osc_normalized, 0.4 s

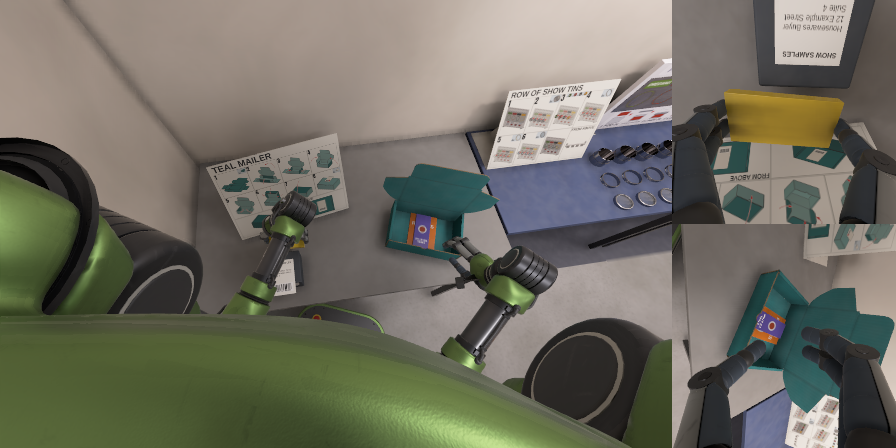R 380 -249 229, 54 45 -71, 54 46 71, 39, tips 0 -29 145, 12 27 147, -12 27 146. L 338 246 121, 3 -1 -100, -32 95 -1, 109, tips 0 62 145, 12 -64 146, -12 -64 146. Base. Camera 87 14 968, 37 9 -92, 24 -97 0

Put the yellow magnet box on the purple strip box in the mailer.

[0.001, -0.002, -0.001, 0.000, 0.000, 0.000, 0.38, 0.000, 0.000, 0.000, 0.000, 0.000, 0.000, 0.000, 0.000, 0.000, 0.067, -0.175, -0.001, 0.000, -0.017, -0.094, -0.50, 0.000, 0.000, 0.000, 0.000, 0.000, 0.000, 0.000, 0.000, 0.000, 0.000, 0.000, 0.000]
